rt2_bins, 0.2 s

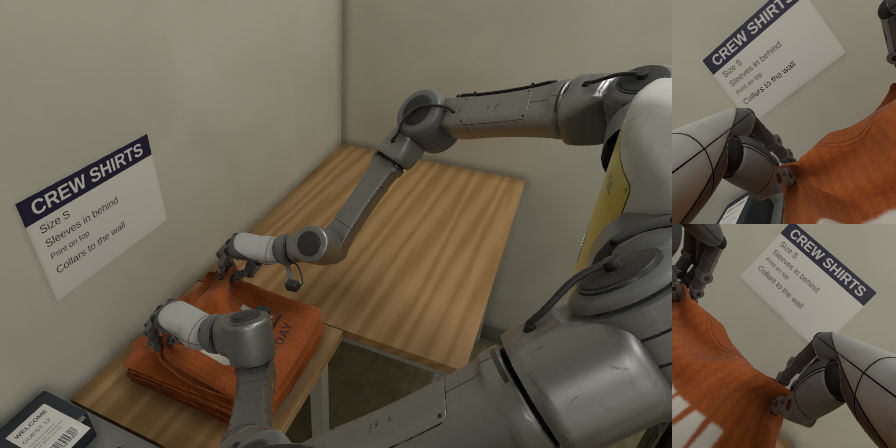R 784 -67 138, 57 3 -82, 79 26 55, 6, tips 16 37 135, 25 60 137, 1 59 137, -12 51 129. L 776 135 138, 57 2 -82, -82 -4 -57, 0, tips 17 -44 134, 26 -59 137, 3 -56 136, -11 -51 131. Base. Camera 190 588 854, 37 -74 -56, -90 -45 0

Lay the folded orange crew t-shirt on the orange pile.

0 130 129 125 128 128 126 255 128 128 128 128 128 128 128 128 128 128 128 128 129 128 124 128 128 128 255 128 128 128 128 128 128 128 128 128 128 128 128 128 128 128
